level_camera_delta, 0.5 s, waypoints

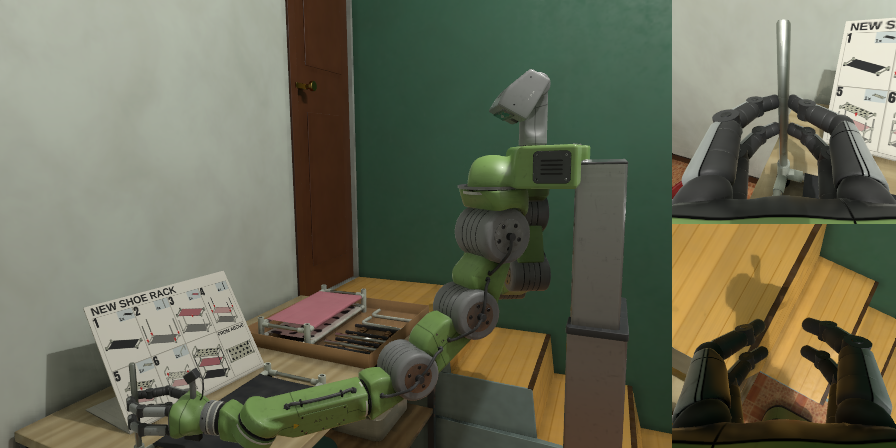R 520 481 1893, 1 83 56, 100 0 -2, 40, tips 18 -28 147, 18 28 147, -18 28 147, -18 -28 147. L -399 468 899, -97 -3 24, 24 1 97, 4, tips 19 9 145, 18 -11 145, -18 -10 145, -18 10 145. Base. Camera 1373, 0 14 99, 100 3 0

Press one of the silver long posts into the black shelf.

R497499499500500500501t500500500i500500500m500500500r500500500 L500493500500500498496t500467478i500545464m500544466r500456465 B500500500
